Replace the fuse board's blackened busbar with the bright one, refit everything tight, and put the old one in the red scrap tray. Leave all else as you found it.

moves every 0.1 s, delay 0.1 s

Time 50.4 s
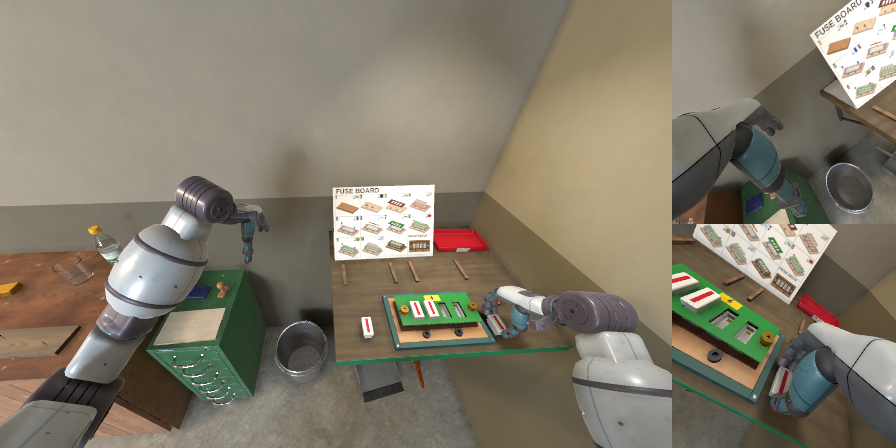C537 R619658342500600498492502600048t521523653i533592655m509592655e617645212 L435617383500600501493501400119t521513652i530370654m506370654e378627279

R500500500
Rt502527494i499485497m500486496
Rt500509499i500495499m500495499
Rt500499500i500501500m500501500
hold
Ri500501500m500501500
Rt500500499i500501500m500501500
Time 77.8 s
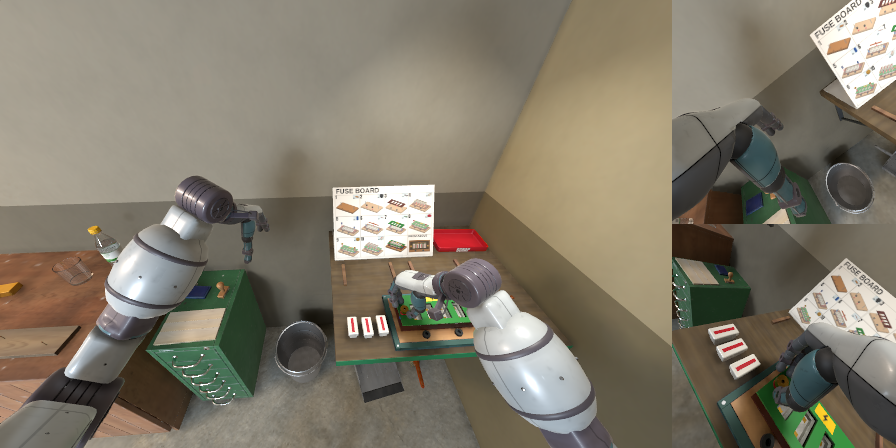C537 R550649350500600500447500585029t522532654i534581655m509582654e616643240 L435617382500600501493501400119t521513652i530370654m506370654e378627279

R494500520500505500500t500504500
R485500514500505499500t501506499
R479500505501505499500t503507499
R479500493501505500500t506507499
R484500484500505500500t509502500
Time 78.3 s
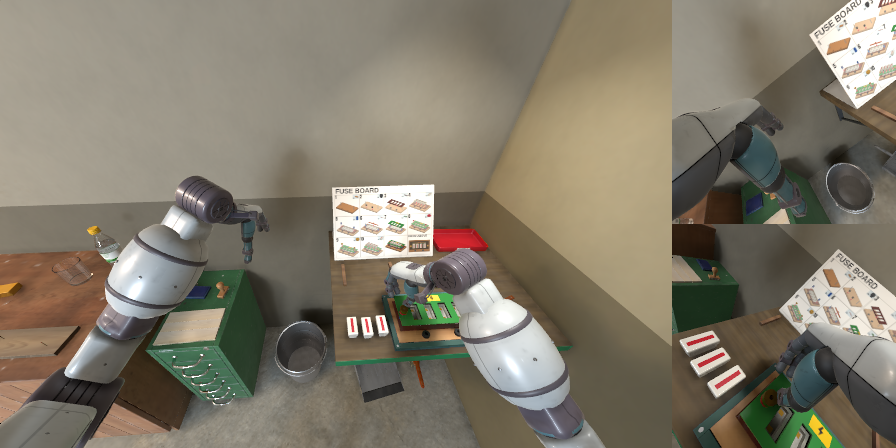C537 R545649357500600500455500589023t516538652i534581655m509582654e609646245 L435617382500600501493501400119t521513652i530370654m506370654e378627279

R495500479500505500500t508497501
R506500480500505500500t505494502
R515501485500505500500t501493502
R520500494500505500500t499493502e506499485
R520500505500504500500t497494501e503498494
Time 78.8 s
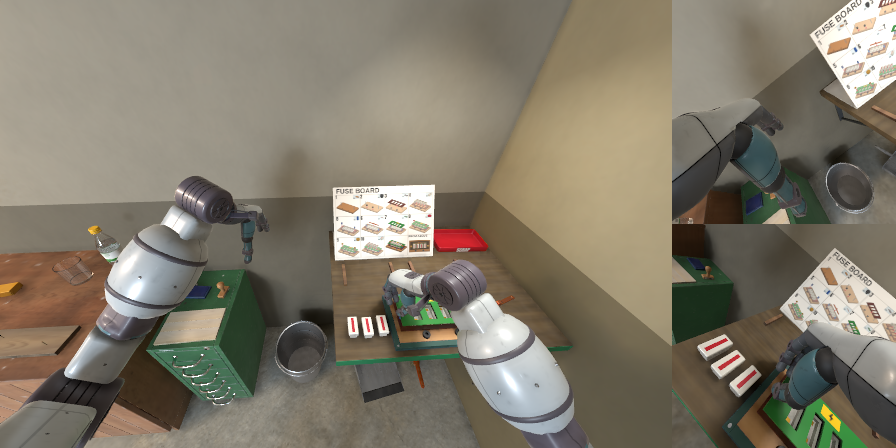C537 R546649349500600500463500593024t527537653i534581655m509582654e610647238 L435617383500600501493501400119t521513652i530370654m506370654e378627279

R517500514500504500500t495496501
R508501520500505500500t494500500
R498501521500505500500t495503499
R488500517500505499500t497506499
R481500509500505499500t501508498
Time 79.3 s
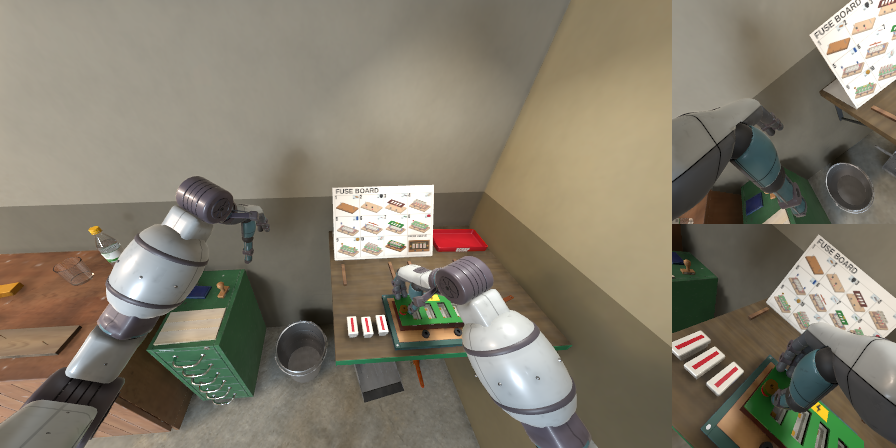C537 R550650356500600500470500596033t517528654i534581655m509582654e607648243 L435617383500600501493501400119t521513652i530370654m506370654e378627279

R478500498501504500500t504507499
R481500488501504500500t509505500
R489500480500505500500t511498501
R499501478500505500500t509492502
R511501481500505500500t504488503
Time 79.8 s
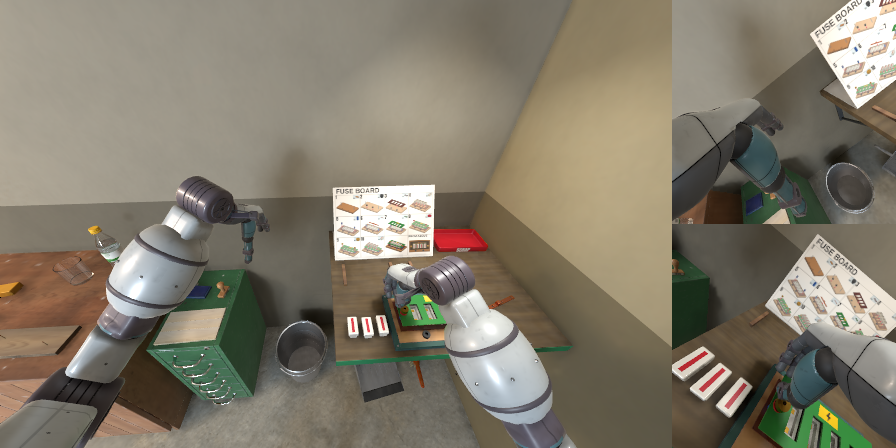C537 R544649353500600500478500598016t524545651i534581655m509582654e603650240 L436618383500600501493501400119t521513652i530370654m506370654e379628279

R520500487500505500500t500489502
R523500499500505500500t498492502
R520500511500505500500t497495501
R511500520499505500500t496501500
R501500523500504500500t496504499
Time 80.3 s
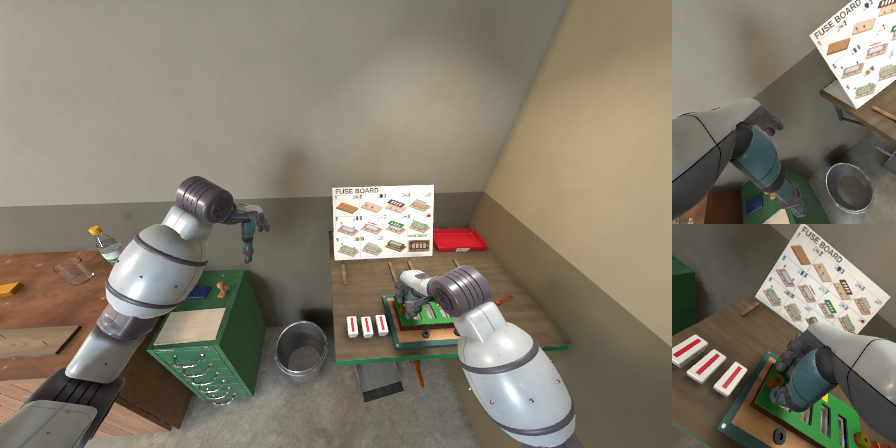C537 R553649352500600500487500599031t524530654i534581655m509582654e605650238 L435617383500600501493501400119t521513652i530370654m506370654e378628279

R490500520500504500500
R481500513500505500500t500506499
R477500502500505499500t503506499
R477500491501505499500t505502500
R485500481501505500500t505498501
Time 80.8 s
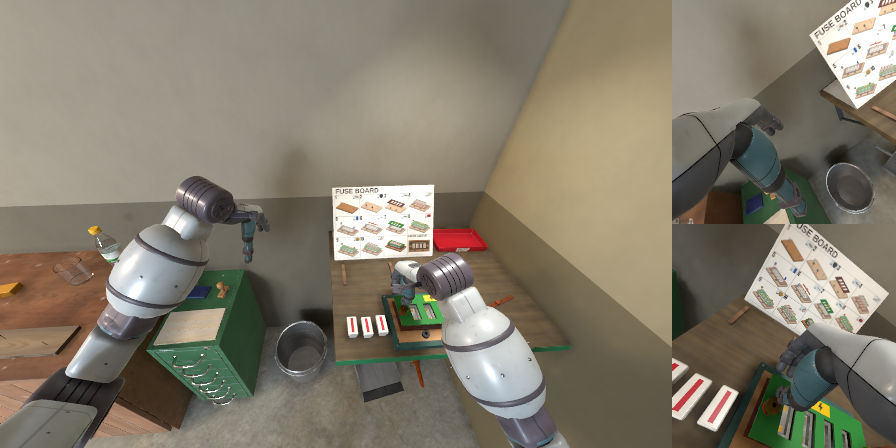C537 R547649358500600499495501600021t518540652i534581655m509582654e597652244 L435617383500600501493501400119t521513652i530370654m506370654e378627279

R495500476500505500500t504495502
R509500478500505500500t502494502
R519500485500504500500t500495501
R523500496t499496500
R523500506t497497500
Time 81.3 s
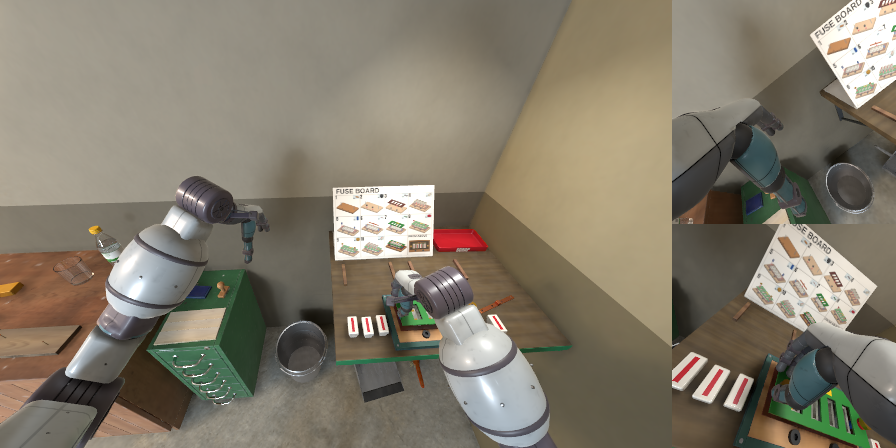C537 R549649349500600500503500600027t525534654i534581655m509582654e599653236 L435617383500600501493501400119t521513652i530370654m506370654e378628279

R520500509
R513501506t497502500
R493501494
R476501485t499502500
R477501487
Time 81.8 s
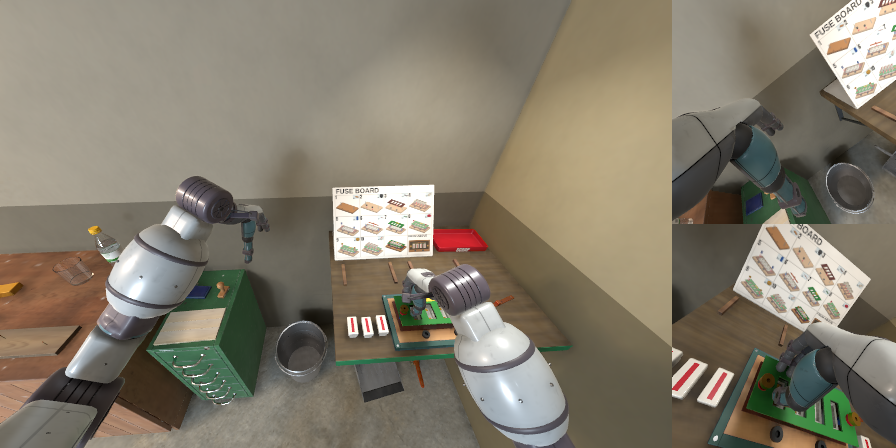C537 R553649349500600500503500600028t521533654i534581655m509582654e600653235 L435617383500600501493501400119t521513652i530370654m506370654e378627279

hold
hold
hold
hold
hold
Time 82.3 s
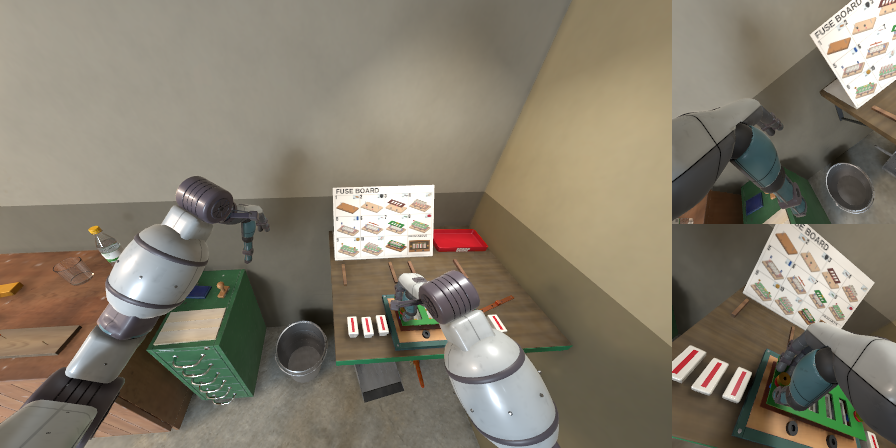C537 R549650347500600500503500600027t521534654i534581655m509582654e599653235 L435617383500600501493501400119t521513652i530370654m506370654e378627279

R499499501
R501499504
R510499508
R517499512
R514500518t500501499
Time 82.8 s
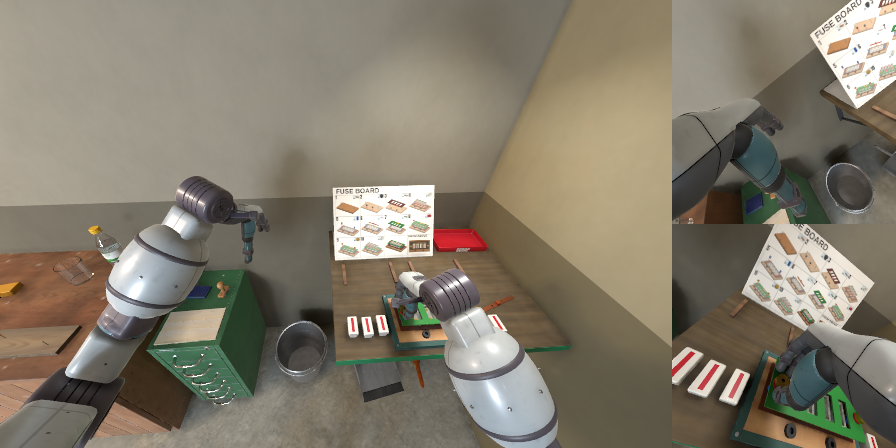C537 R552649349500600500503500600028t521533654i534581655m509582654e601652237 L435617383500600501493501400119t521513652i530370654m506370654e378628279

R506500522t500503499
R493500521
R482500516t501504499
R476500505t503503499
R476501492t504500500
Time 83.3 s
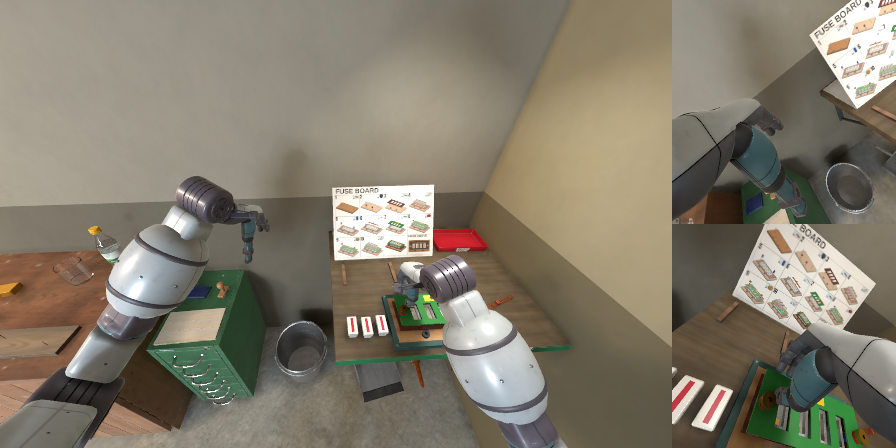C537 R550649359500600500503500600024t519537652i534581655m509582654e596652245 L435617383500600501493501400119t521513652i530370654m506370654e378627279

R484500481
R494500476t501496501
R507500478
R518500484t499497501
R523500496t498499501
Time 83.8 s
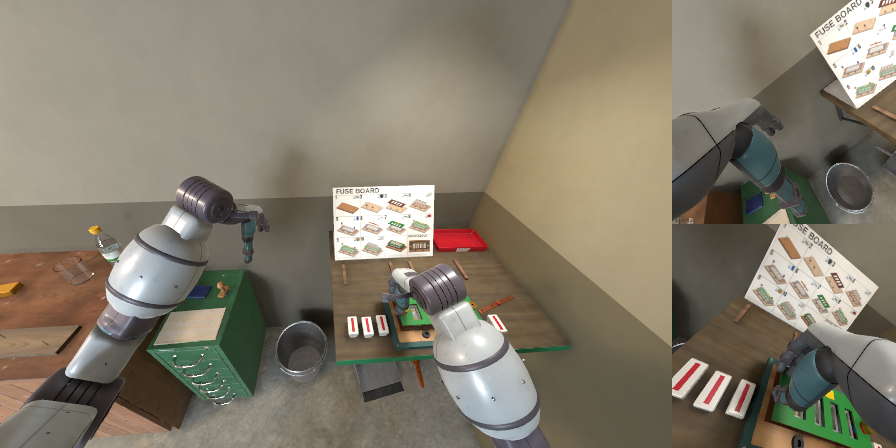C537 R547649350500600500503500600026t523535653i534581655m509582654e598654237 L435617383500600501493501400119t521513652i530370654m506370654e378628279

R522500508
R515500518
R505500523
R492500522t500501499
R482501515t501501499
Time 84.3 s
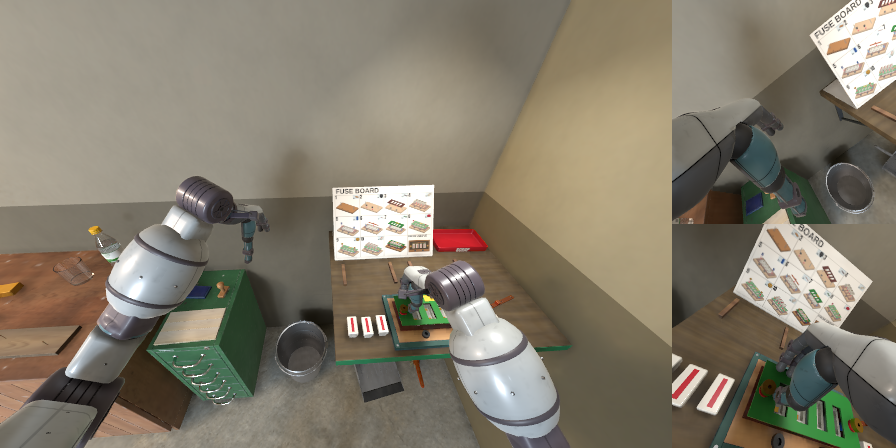C537 R554649356500600500503500600027t520534654i534581655m509582654e599652242 L435617383500600501493501400119t521513652i530370654m506370654e378627279

R476500503
R476501492t503498501
R484500481t503496501
R495500476t501495501
R508500477t500496501
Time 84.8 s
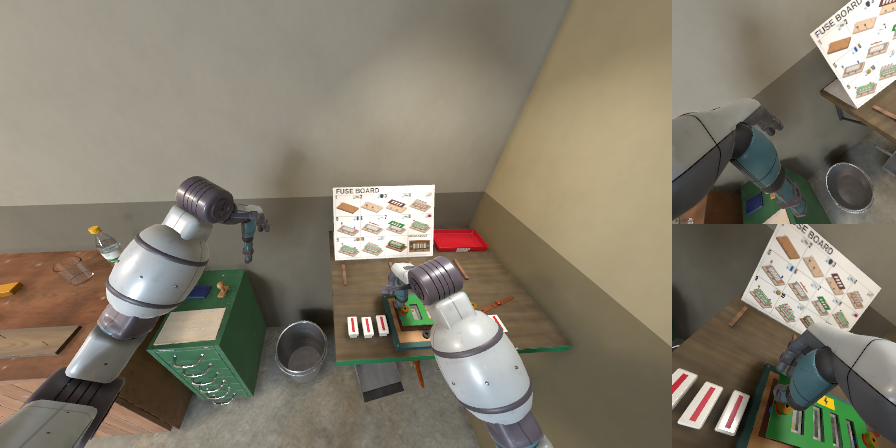C537 R545649354500600500503500600024t523536653i534581655m509582654e595654241 L435617383500600501493501400119t521513652i530370654m506370654e379628279

R518500484t499497501
R523500496t499499500
R522500506t498501500
R519501509
R513501505t499502500
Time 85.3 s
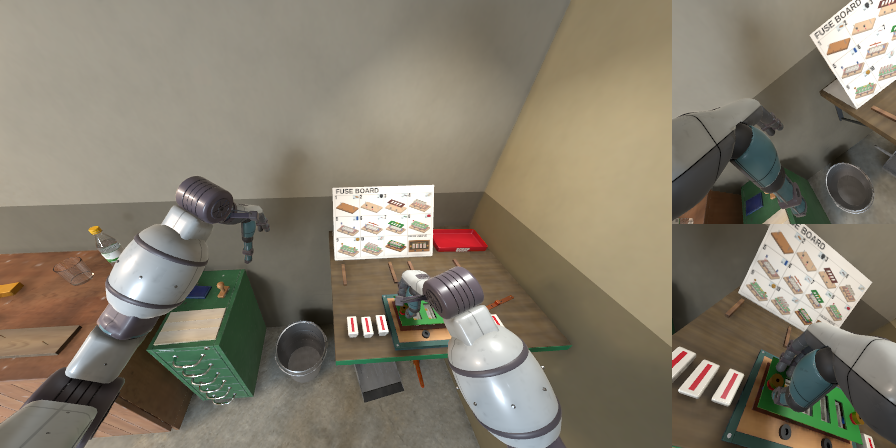C537 R554649350500600500503500600028t522533654i534581655m509582654e601652236 L435617383500600501493501400119t521513652i530370654m506370654e378628279

R493501494
R476501485
R477501487
hold
hold
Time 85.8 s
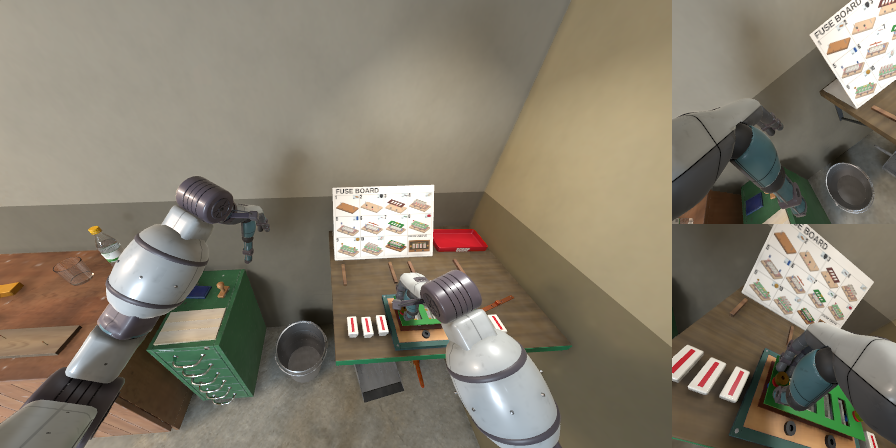C537 R549649347500600500503500600026t521535654i534581655m509582654e599654235 L436617383500600501493501400119t521513652i530370654m506370654e379627279

hold
hold
hold
R499498500
R499497501t500502500i500498500m500498500
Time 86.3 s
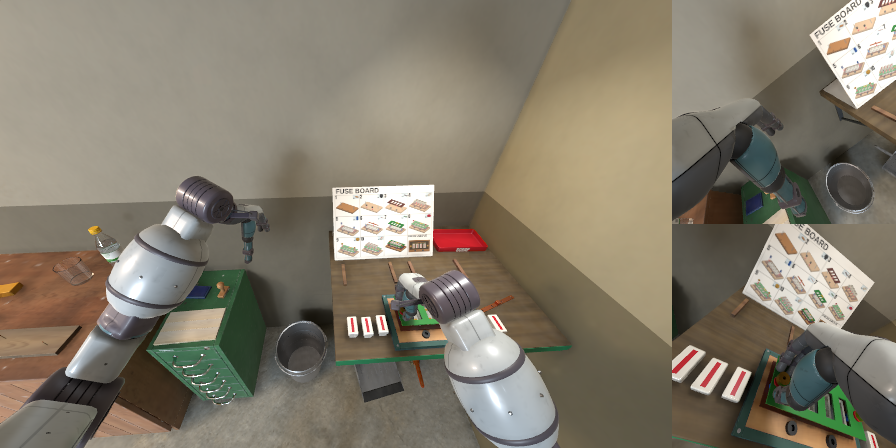C537 R549649347500600500503500600026t521535654i534581655m509582654e599654235 L435617383500600501493501400119t521513652i530370654m506370654e378628279

Rt500506500i500495500m500495500
Ri500495500m500495500
Rt500506500i500494500m500495500
Rt500501500i500494500m500495500
R500500500i500494500m500500499
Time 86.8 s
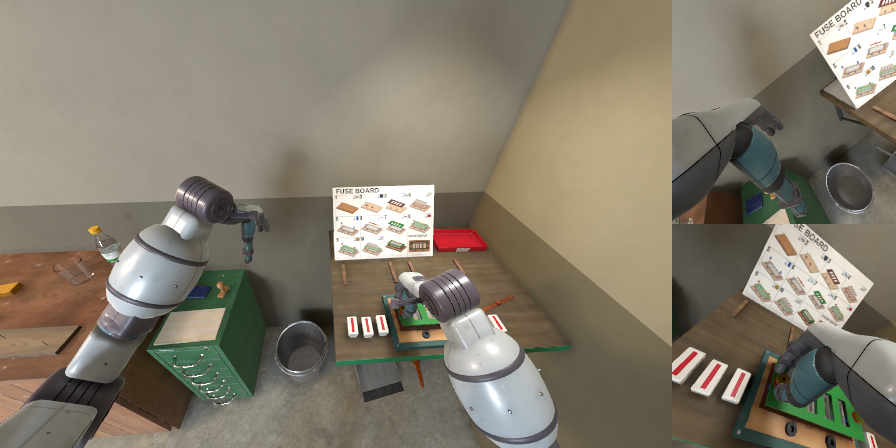C537 R549649347500600500503500600016t521540654i534576655m509577655e599653236 L435617383500600501493501400119t521513652i530370654m506370654e378627279

Rt500505498i499498499m500498499
Rt501512497i499497498m499496498
R500500500500497500500t502513496m499495498
R501500500500478500500i499496498
R501500500500457500500
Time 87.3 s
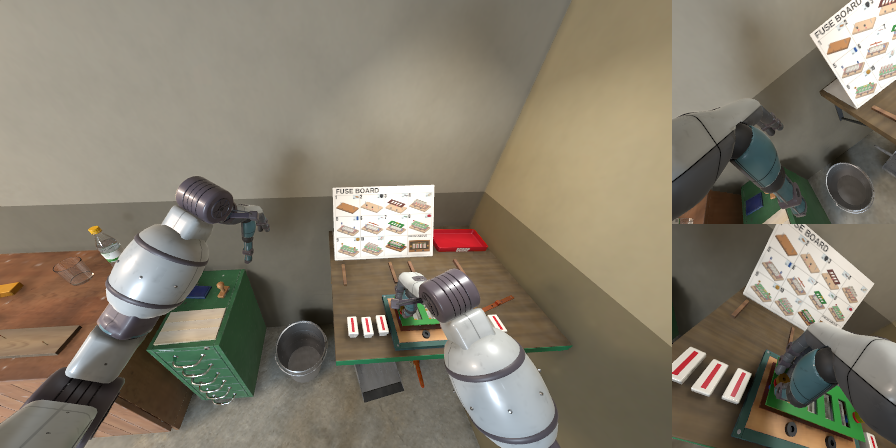C537 R549649347500600500499500600014t521541653i534574655m509576654e603652236 L435617383500600501493501400119t521513652i530370654m506370654e378628279

R502500500499445501500m500495498
R503499500499447502500t501512497i499494499m500494498
R502497500499466503500t501513497
R500496500500486502500i499492498m500493498
R500496500t500513496
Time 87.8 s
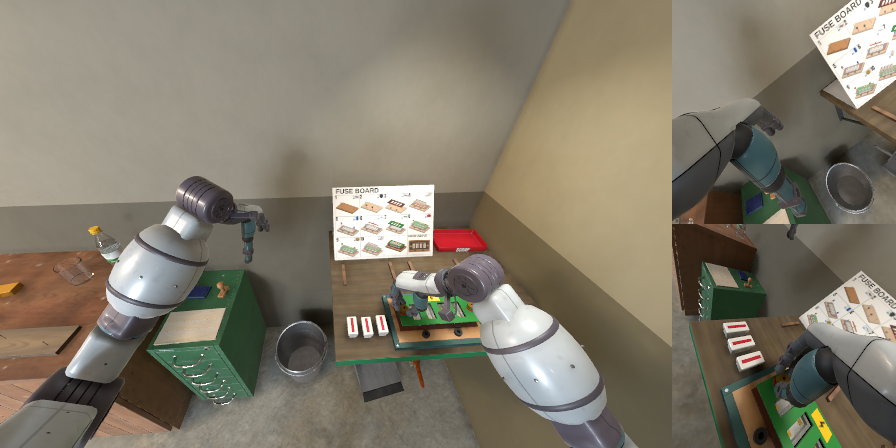C537 R549648347501600500430500571013t522542653i534575655m509576655e622638241 L435617383500600501493501400119t521513652i530370654m506370654e378628279

Rt500511497i499494498m500494498
hold
hold
Ri498494498
hold
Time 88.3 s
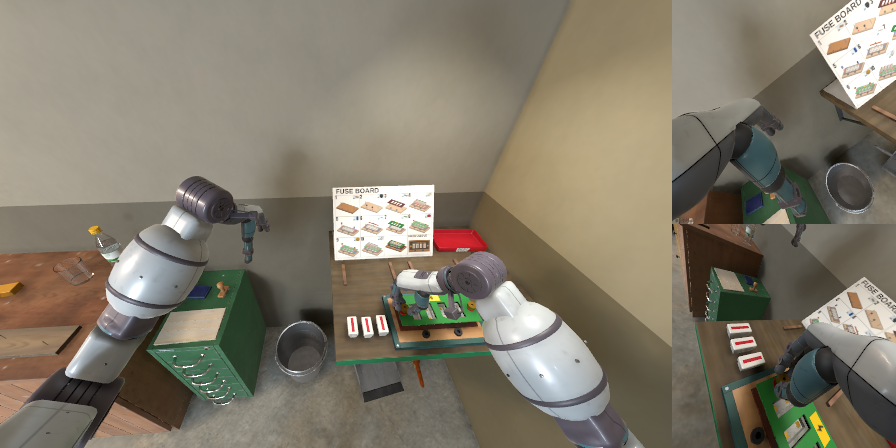C537 R549648347500600500429500571013t521542653i534574655m509576655e623638241 L435617383500600501493501400119t521513652i530370654m506370654e378627279

R498496501500502500500
R496489502500504500500
R489488508500508500500
R478494515500513500500
R468502520500516500500
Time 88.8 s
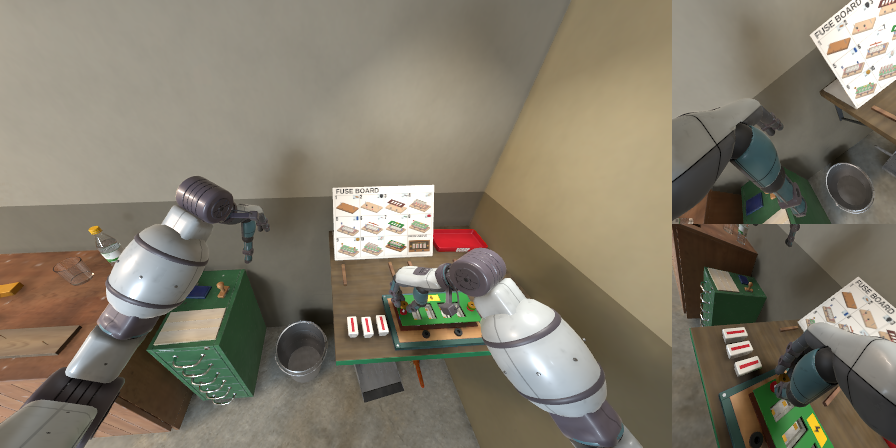C537 R546644350500600500436500577013t521542653i534574655m509576655e618640246 L435617383500600501493501400119t521513652i530370654m506370654e378628279

R464510522500517499500t502513496m500493497e458520520
R466518523501517499500t502514496i499493498e457521515
R469527520501516499500
R476532515501513500500
R484532510501510500500
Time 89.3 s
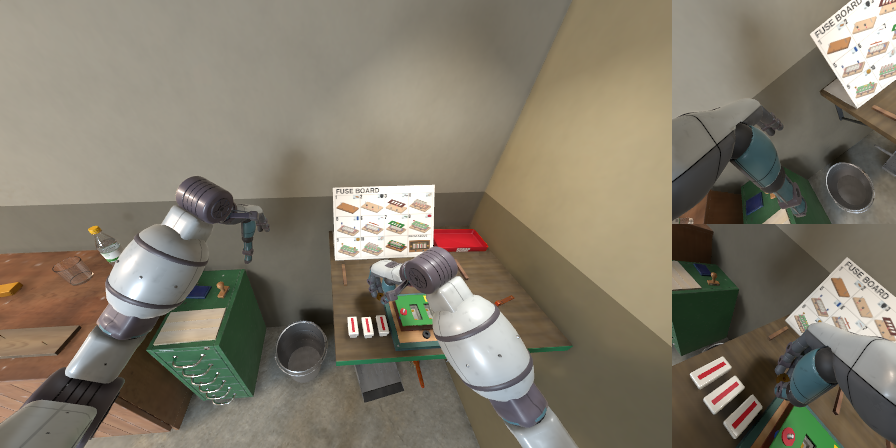C537 R530652360500600499461501592013t521542653i534574655m509576655e598650252 L435617382500600501493501400119t521513652i530370654m506370654e378627279

R492529505501506500500
R497523501501503499500
R500515500
hold
hold
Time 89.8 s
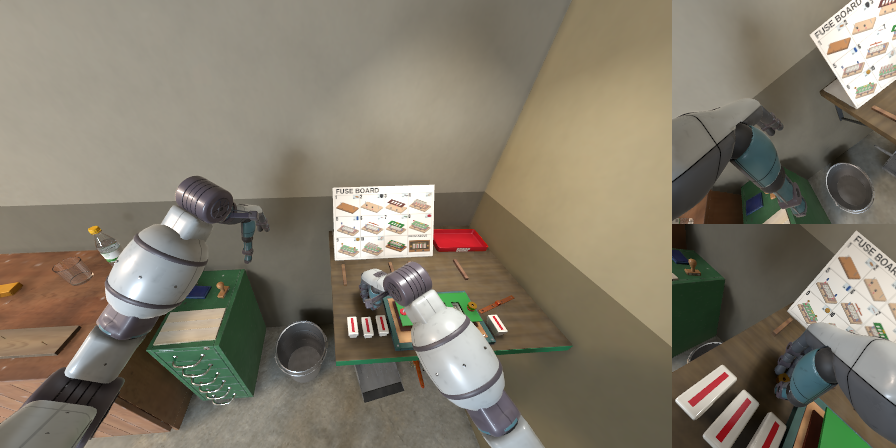C537 R526663362500600500468500595013t521542653i534574655m509576655e594652249 L435617383500600501493501400119t521513652i530370654m506370654e378627279

hold
hold
Rt501507498i499497499m500496499
Rt500501500i500500501m500499500
Rt500499500i500501500m500501500
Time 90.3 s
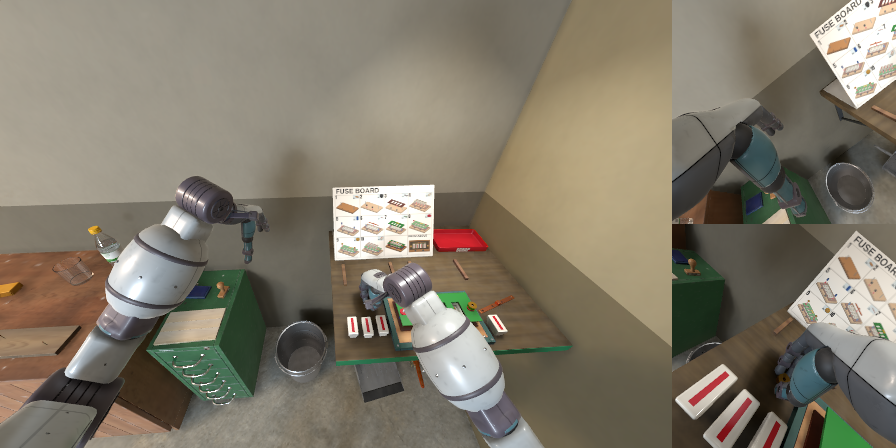C537 R526663362500600500468500595014t521541653i534574655m509576655e594652249 L435617383500600501493501400119t521513652i530370654m506370654e378627279

hold
Rt500500499i500502500m500501500
Rt500499500i500502500m500502500
Rt500495500i500507500m500506500
Rt501492500i500511500m500509500
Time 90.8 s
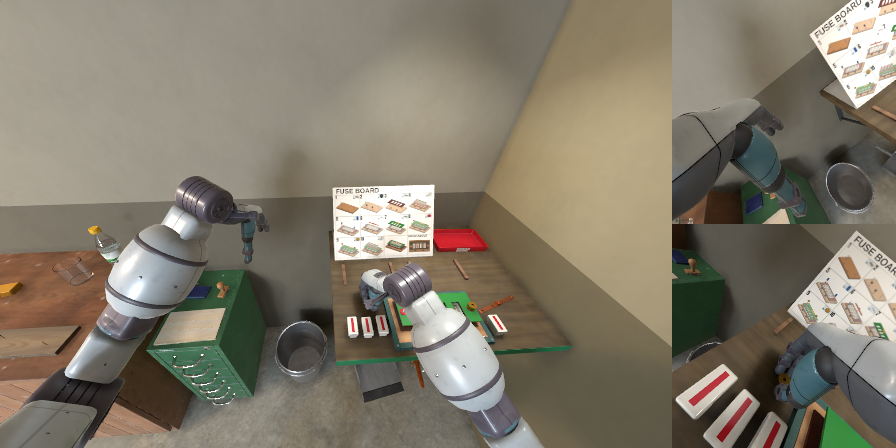C537 R526663362500600500468500595018t521539653i534576654m509579655e594652249 L435617383500600501493501400119t521513652i530370654m506370654e378627279

Rt501491500i500511500m500508500
Rt501492500i500509500m500504500
Rt500495500
Rt500499500i500503500
Rt500503500
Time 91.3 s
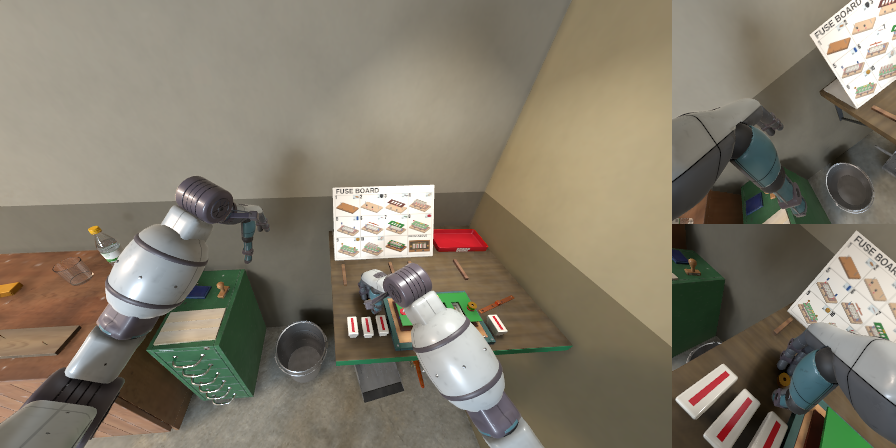C537 R526664362500600500468500595036t522530653i534587654m509586654e594652249 L435617383500600501493501400119t521513652i530370654m506370654e378627279

Rt500509499i500498500m500497499
Rt501514497i499495499m500495498
Rt501515497i499494499m500494498
Ri499495499
Ri500497500m500497500
R500498500i500498500
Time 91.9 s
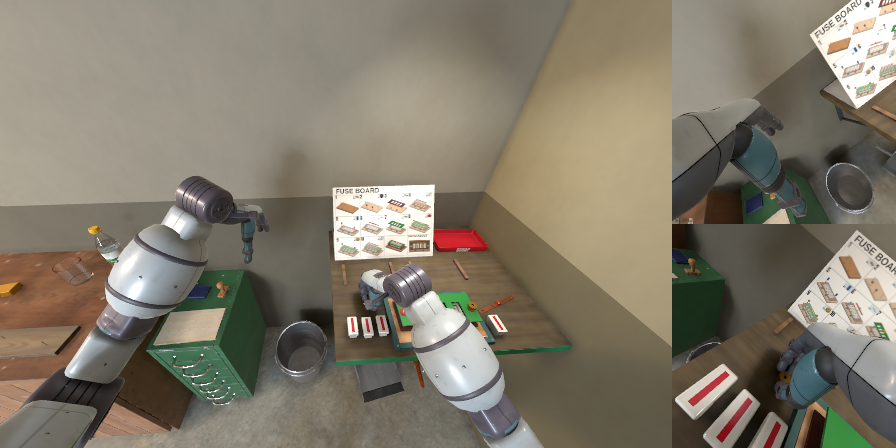C537 R526664362500600500468500595017t523544651i533581653m509581653e594652248 L435617383500600501493501400119t521513652i530370654m506370654e378627279

R500495500t499497501i500500501m500498500
R500488500500502500500t499499500i500501500m500499499
R502478500500505500500t500501500m500500499
R509471499500509500500t500502499i500500499
R519470497500514500500i500499499m500501500
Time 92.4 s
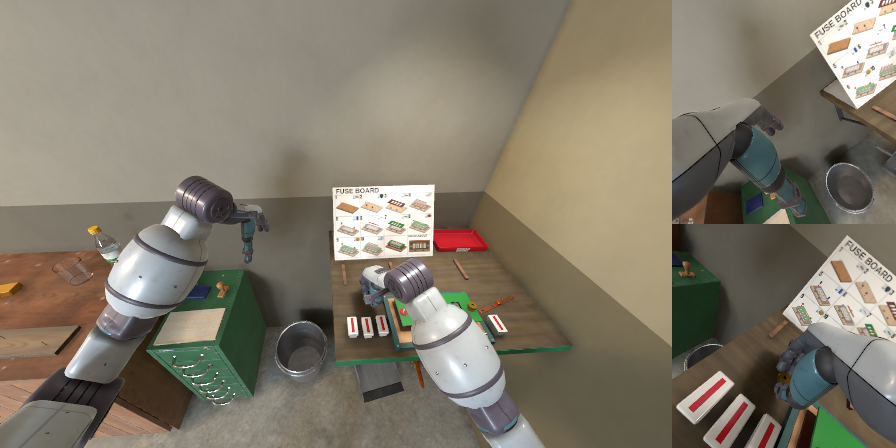C537 R528655362500600500475500597018t522543651i533581653m509582653e593652251 L435617383500600501493501400119t521513652i530370654m506370654e378627279

R528473495500517500500i500498500
R533477495500518500500i500498500
R538482495500518499500t500501500
R540486494499519499500m500499500
R541488493499519499500i500498500
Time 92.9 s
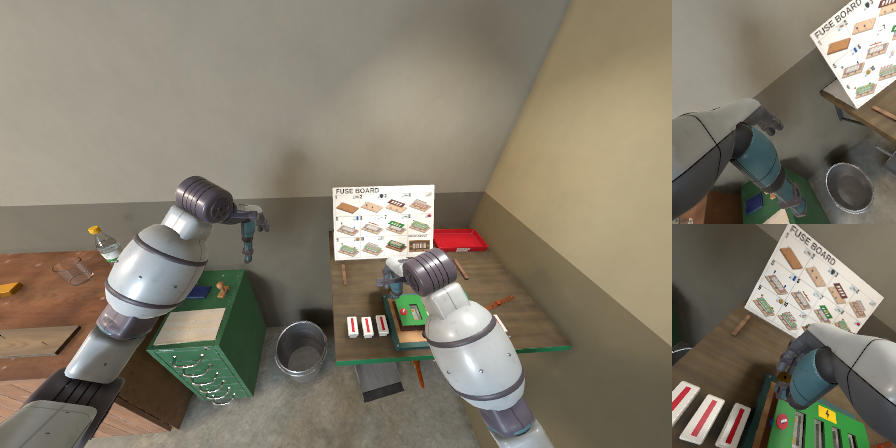C537 R545644359499600500507500600018t522543651i533580653m509582653e594652249 L435617383500600501493501400119t521513652i530370654m506370654e378627279

R542490493500518499500
R543492493500518499500t501502500
R544493493500519499500
R544495493500519499500
R544496494500519499500t501502499
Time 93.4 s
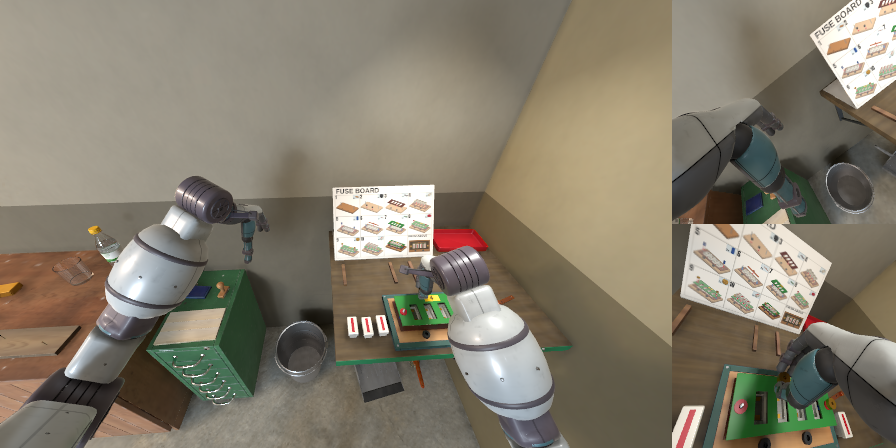C537 R568640356499600501539500592017t523543652i533579653m509582653e597652245 L435617383500600501493501400119t521513652i530370654m506370654e378627279

R543497494499518499500i499498499
R543498493499518499500
R542499493500519498500t500502499e507497496
R541500494500519498500e507497496
R538501495500519499500t500503499e504498499
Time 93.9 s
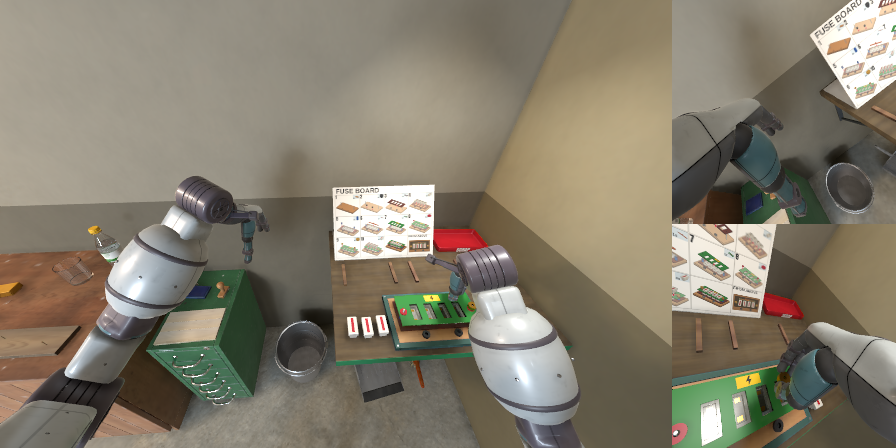C537 R589639352499600501567500574017t523543651i532579653m509582653e600651242 L435617383500600501493501400119t521513652i530370654m506370654e378627279

R534503495500519499500
R526508496499517499500i500498500
R517514498499513499500
R509519499500508499500
R503521499500504499500t500503499
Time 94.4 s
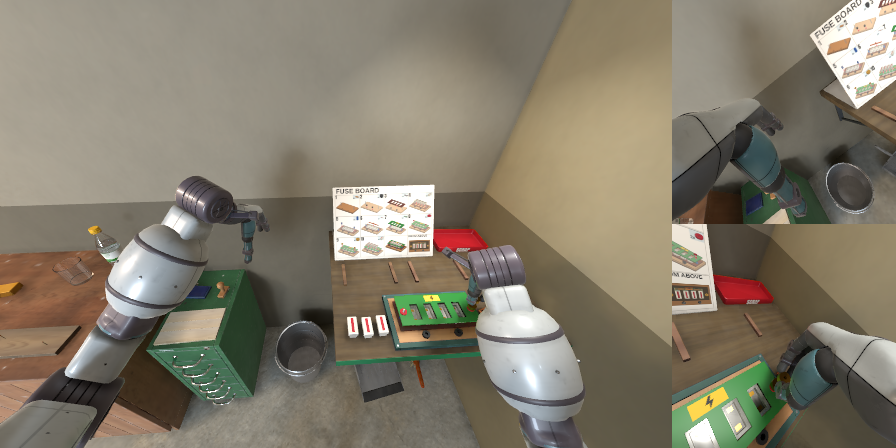C537 R601645351499600500584501554017t523543651i533579653m509582653e598653241 L435617383500600501493501400119t521513652i530370654m506370654e378627279

R501516499
R500508500i500497499
R500504500
hold
hold
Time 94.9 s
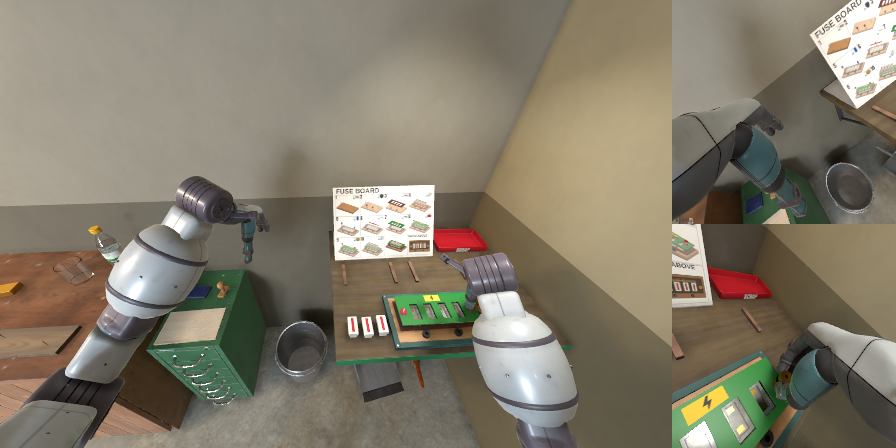C537 R602648351500600500585500553015t523544650i533578653m509582653e597653239 L435617383500600501493501400119t521513652i530370654m506370654e378628279

R500506500t499495502i500503501m500501501
R499509500t499499501i500501501m500499500
Rt500509498i500497500m500495499
R500504500500496500500t501509498i500496499
R501501500500477500500t501510498i500495499m500495499
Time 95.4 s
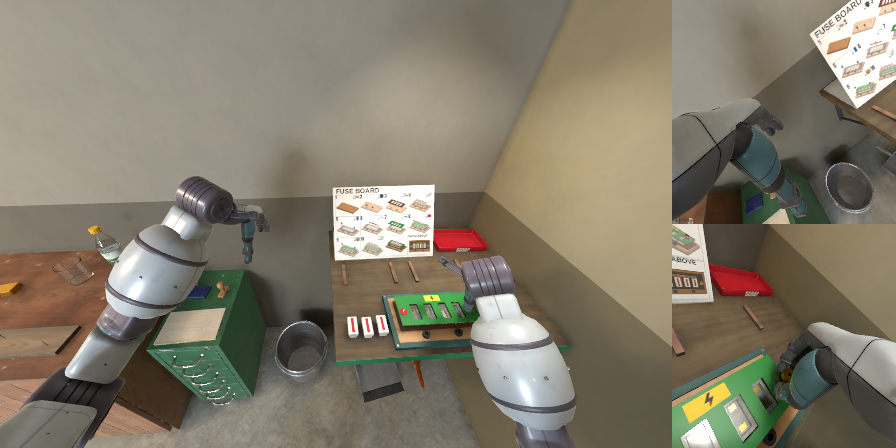C537 R601650350500600500584500554015t522543651i533578654m509579653e597654237 L435617383500600501493501400119t521513652i530370654m506370654e378627279

R502501500500457501500t501511497i499495499m500496499e545483465
R503500499500446501500t501512497i499495499m500495499
R503501499500443502500t501514496i499494499m500494499
R502501500500442502500t501515495m499494498
R502501500500447502500t501516495i499492498m499493498
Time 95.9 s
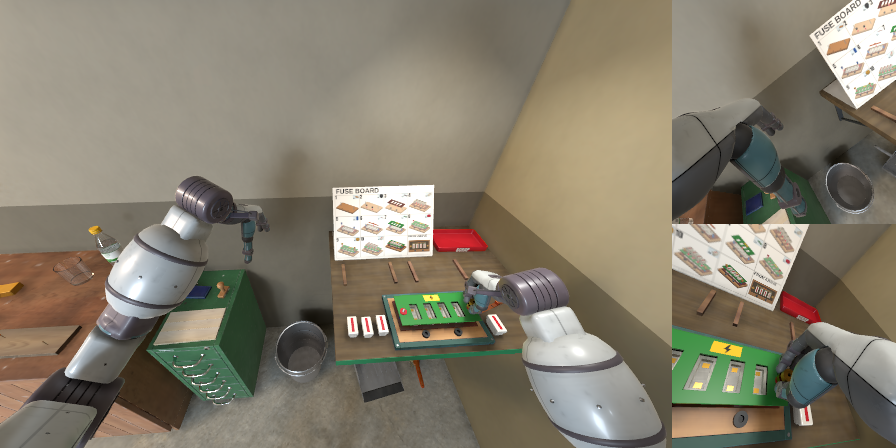C537 R602650351502600499509501600013t522544652i533577654m509578653e624640222 L435617383500600501493501400119t521513652i530370654m506370654e378628279

R501500500501466502500t502517494m500492497
Rt502518494i499491497
R500501501500497502500
Rt502520493i498490497m499492497
hold
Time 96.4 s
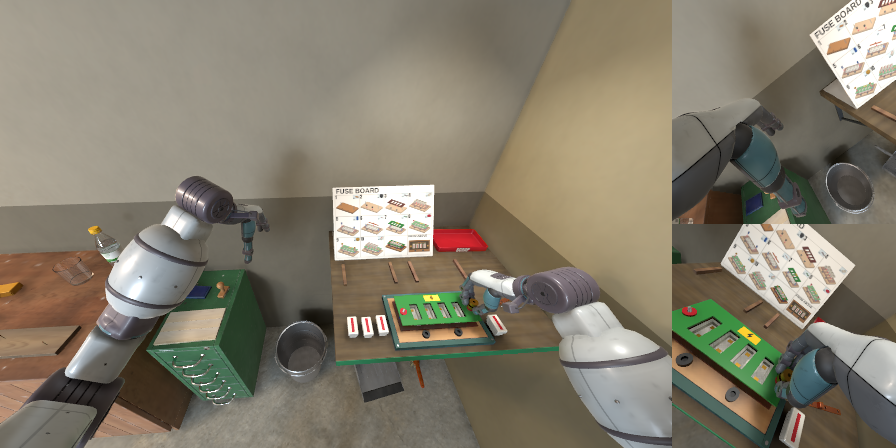C537 R602650350500600500479500598013t522544652i534577654m509577653e633633220 L435617383500600501493501400119t521513652i530370654m506370654e378627279

Rt501516495i499493498m500493498
Rt501505498i500498499m501498499
Rt500499500i501500500m501501500
Ri500501500
Rt500499500i500501500m500501500
Ri500502500m500501500
Rt500499500i500502500m500502500
Rm500502500
R499500500m500502500
R499498503t501500500i500499500
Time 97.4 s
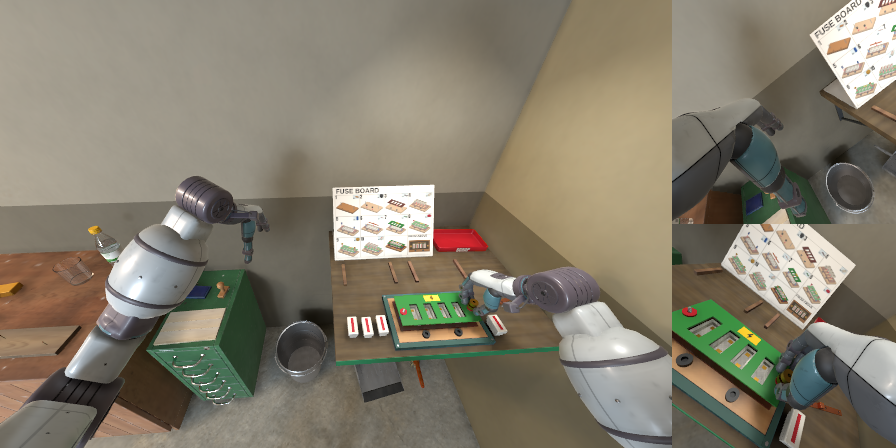C537 R602650350500600500479500598019t522540652i534580654m509580653e632633220 L435617383500600501493501400119t521513652i530370654m506370654e378627279

R500497507
R506498511500502500500m500499500
R512499515500503500500t500503499m500498500
R510499519500504500500t499506498
R502499522500504500500t499510498e492505520
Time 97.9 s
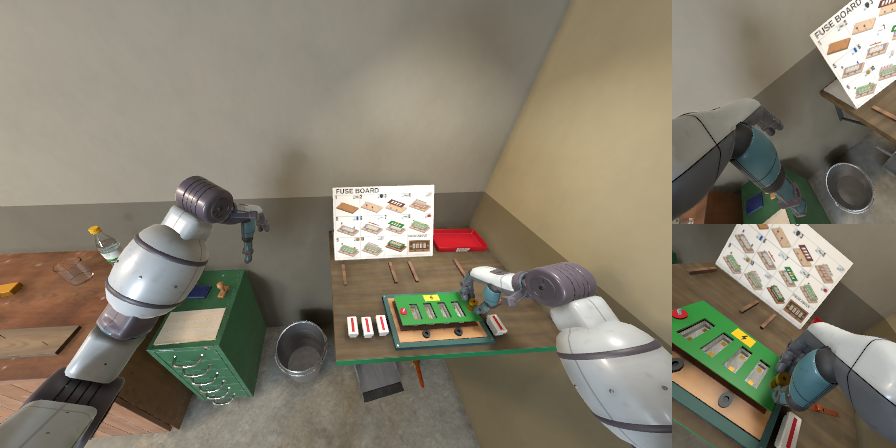C537 R605650355500600500482500598026t522532654i534578654m509580653e633633226 L435617383500600501493501400119t521513652i530370654m506370654e378627280

R490500519500504500500t502512497
R482500512501503499500t504511498
R479500500501503499500t504506499
R482499490500504500500t503500500
R490499483500504500500t501497501
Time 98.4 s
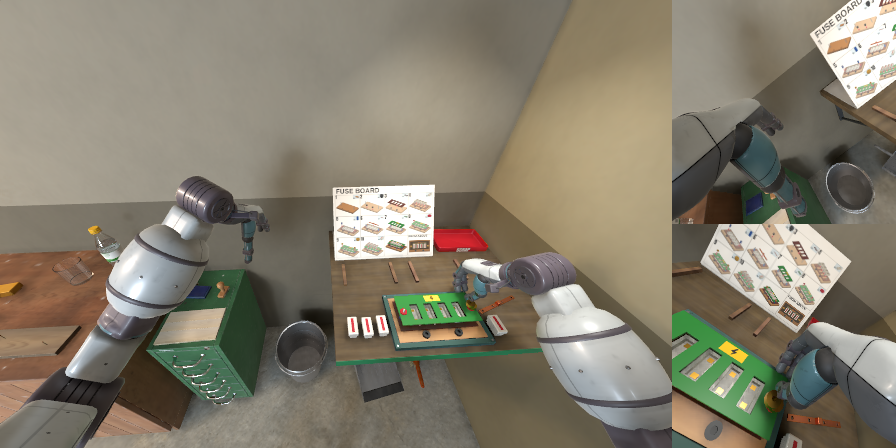C537 R599650360500600500488500599013t522545651i534578654m509579653e628636230 L435617383500600501493501400119t521513652i530370654m506370654e379627279

R500500481500504500500t500493501i500501500m500501500
R510501483500503500500t498492502i500502500m500501501
R518501489500503500500t497490502
R522500499500504500500t495491502
R522502508500504500500t493494501
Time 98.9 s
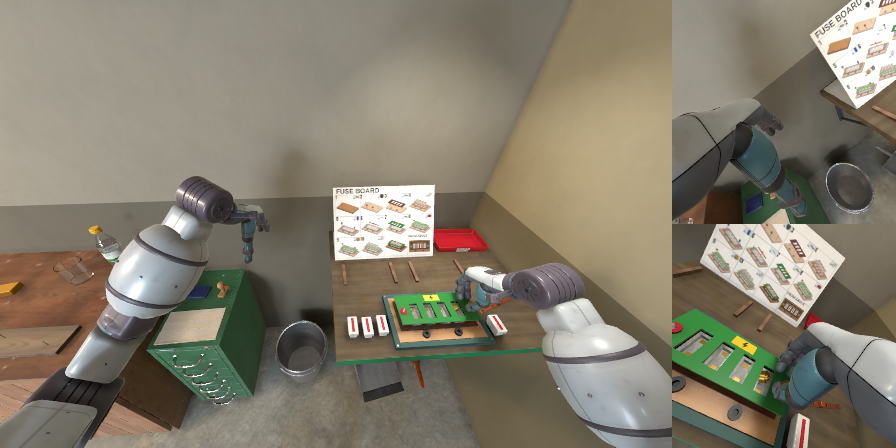C537 R601649353500600500494500600023t525536653i534580654m509580654e629636223 L436617383500600501493501400119t521513652i530370654m506370654e379628279

R515501517500503500500
R505501521500503500500t497501500
R493500519500504500500t499503500
R484500513500504500500t501505499
R479499503500503500500t505507499
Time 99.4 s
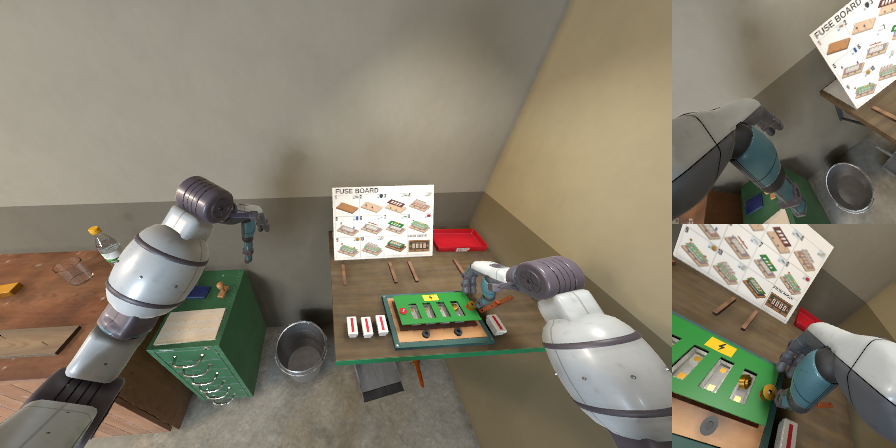C537 R604650361499600500501500600028t515532653i534580654m509580654e626637231 L435617383500600501493501400119t521513652i530370654m506370654e378627279

R479499494501503499500t510506500
R483499485501504500500t515505501
R488499479500505501500
R502500478499505500500t511490503
R514500482499504500500t505486503
